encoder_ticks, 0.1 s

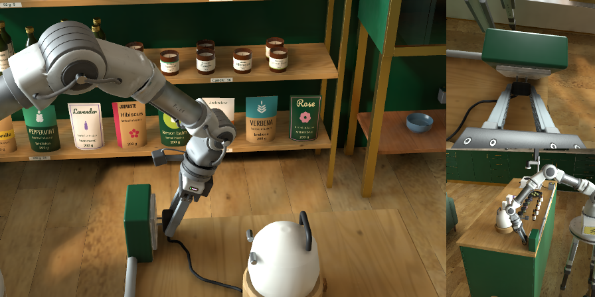R joints -12 59 16 79 -5 64 26, 461 220 53, -40 0 -92, 0 100 0, 35. Torso joints 427. Camera 507 -811 910, 5 83 -55, 100 -7 -1
1906,2722,2227,2950,1992,2779,2344,35,427

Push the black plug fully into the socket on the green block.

1907,2718,2231,2970,1997,2775,2344,26,427
